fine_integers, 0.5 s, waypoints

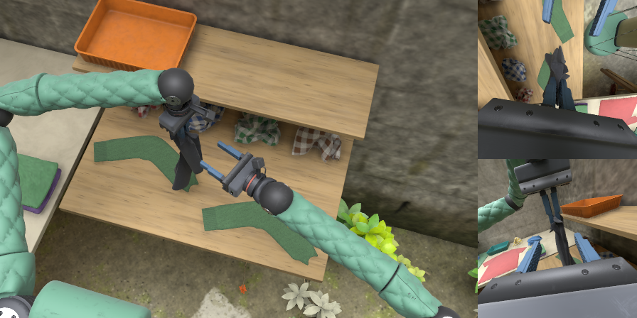R 630 -64 400, 36 93 0, 93 -36 0, 65. L 665 32 423, 0 0 -100, -94 35 0, 7. Base. Camera -19 -317 1705, 45 12 -89, 28 -96 1
62977,-6363,40026,-14750,-10108,-14705,6456,66504,3162,42303,17937,-25759,-3,726,0,0,0

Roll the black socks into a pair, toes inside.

62973,-6367,40023,-14761,-10117,-14703,6456,65451,303,42513,17911,-25782,-15,517,0,-2,0
